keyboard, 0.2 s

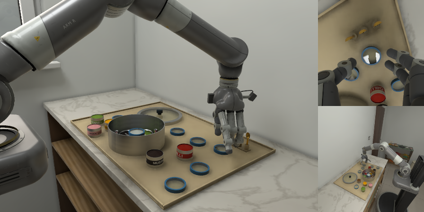R 227 376 806, 0 100 0, 13 0 -99, 68, tips 0 -47 176, 30 44 178, 0 44 178, -30 124 157. Base. Camera 1300, 0 32 95, 100 -1 0

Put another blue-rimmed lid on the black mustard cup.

> d1 f9 s1 e1 x1
